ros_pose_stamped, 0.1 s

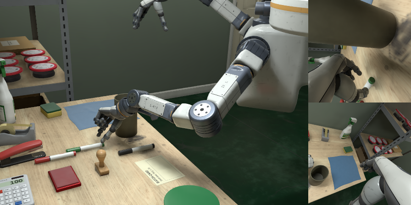R 438 63 399, 0 0 -100, 100 0 0, 96, tips 15 -12 123, 21 106 124, 4 106 125, -13 107 122, -28 104 102. L 538 293 40, 42 40 -81, -69 73 0, 20, tips 15 -22 125, 15 -71 126, 6 -43 75, -10 -40 66, -22 -39 60. Camera 12 1280 624, 29 -88 -38, -95 -32 2
right_pose: {position: {x: 0.4383, y: 0.0627, z: 0.3994}, orientation: {x: -0.707, y: -0.707, z: 0.000, w: 0.000}}
right_gripper: {position: 0.0960}
right_thumb: {thumb_x: 0.0149, thumb_y: -0.0120, thumb_z: 0.1231}
right_index: {index_x: 0.0211, index_y: 0.1056, index_z: 0.1242}
right_middle: {middle_x: 0.0039, middle_y: 0.1063, middle_z: 0.1253}
right_ring: {ring_x: -0.0126, ring_y: 0.1067, ring_z: 0.1216}
right_little: {little_x: -0.0282, little_y: 0.1043, little_z: 0.1022}
left_pose: {position: {x: 0.5383, y: 0.2927, z: 0.0397}, orientation: {x: -0.352, y: 0.884, z: 0.115, w: 0.285}}
left_gripper: {position: 0.0199}
left_thumb: {thumb_x: 0.0154, thumb_y: -0.0224, thumb_z: 0.1248}
left_index: {index_x: 0.0154, index_y: -0.0710, index_z: 0.1257}
left_middle: {middle_x: 0.0064, middle_y: -0.0435, middle_z: 0.0747}
left_ring: {ring_x: -0.0097, ring_y: -0.0398, ring_z: 0.0657}
left_little: {little_x: -0.0216, little_y: -0.0391, little_z: 0.0596}

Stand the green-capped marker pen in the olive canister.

left_pose: {position: {x: 0.5361, y: 0.2949, z: 0.0337}, orientation: {x: -0.352, y: 0.884, z: 0.115, w: 0.284}}
left_thumb: {thumb_x: 0.0153, thumb_y: -0.0224, thumb_z: 0.1248}
left_index: {index_x: 0.0153, index_y: -0.0712, index_z: 0.1258}
left_middle: {middle_x: 0.0061, middle_y: -0.0440, middle_z: 0.0739}
left_ring: {ring_x: -0.0098, ring_y: -0.0399, ring_z: 0.0663}
left_little: {little_x: -0.0214, little_y: -0.0391, little_z: 0.0596}
